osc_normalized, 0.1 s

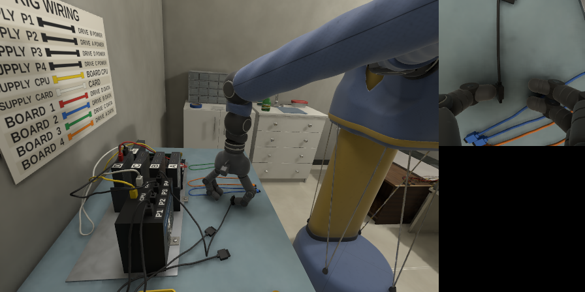R 274 -810 808, 6 -3 -100, -49 -87 0, 46, tips 0 -35 159, 15 34 160, -15 34 160. Base. Camera 787 -902 1231, -91 9 -41, 7 100 7

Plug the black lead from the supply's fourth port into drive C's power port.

[-0.002, -0.011, -0.003, 0.000, 0.000, 0.000, 0.39, 0.000, 0.000, 0.000, 0.000, 0.000, 0.000, 0.000, 0.000, 0.000, 0.000, 0.000, 0.000]
